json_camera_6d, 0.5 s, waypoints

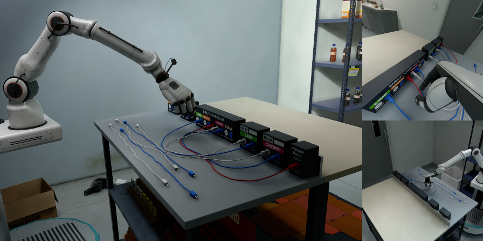R 33 -30 1480, 25 78 58, 67 29 -68, 7, tips 22 46 177, 22 86 178, 9 62 105, -14 57 94, -30 56 84. Base. Camera 492, -4 -96 -28
{"arm": {"position": [0.033, -0.030, 1.480], "rotation": [0.701, -0.554, 0.448, 0.668, 0.292, -0.684], "gripper": 0.007, "thumb": [0.022, 0.046, 0.177], "index": [0.022, 0.086, 0.178], "middle": [0.009, 0.062, 0.105], "ring": [-0.014, 0.057, 0.094], "little": [-0.030, 0.056, 0.084]}, "base": [0.000, 0.000, 0.000]}

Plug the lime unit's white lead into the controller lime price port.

{"arm": {"position": [-0.101, -0.039, 1.536], "rotation": [0.252, -0.617, 0.745, 0.967, 0.177, -0.180], "gripper": 0.007, "thumb": [0.022, 0.046, 0.177], "index": [0.022, 0.086, 0.178], "middle": [0.009, 0.062, 0.105], "ring": [-0.014, 0.057, 0.094], "little": [-0.030, 0.055, 0.085]}, "base": [0.000, 0.000, 0.000]}
